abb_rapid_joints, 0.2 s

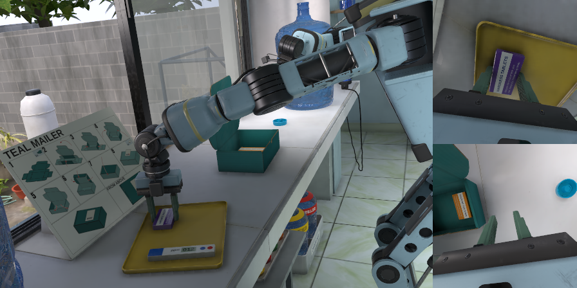R joints 97 47 -77 121 62 -88 69, 489 -187 161, 34 3 -94, 5 -100 -1, 34. L joints 103 37 -110 31 109 -68 -79, 616 499 20, 0 1 -100, -95 -32 0, 49. Torso joints 425. Base. Camera 62 1327 524, 40 -86 -31, -92 -38 -11
T_ROB_R: MoveAbsJ [97.4,46.9,-77.4,121.0,61.6,-88.3,69.1], vmax, fine, tool0;
T_ROB_R: g_MoveTo 34.1;
T_ROB_L: MoveAbsJ [103.1,36.9,-110.1,30.9,108.6,-68.4,-79.0], vmax, fine, tool0;
T_ROB_L: g_MoveTo 48.9;
Set_torso [425.0];
Set_base [0.0,0.0,0.0];

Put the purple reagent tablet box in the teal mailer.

T_ROB_R: MoveAbsJ [97.3,47.0,-77.4,121.0,61.5,-88.2,69.1], vmax, fine, tool0;
T_ROB_L: MoveAbsJ [104.8,37.8,-112.3,33.2,109.7,-68.2,-78.0], vmax, fine, tool0;
T_ROB_L: g_MoveTo 45.4;
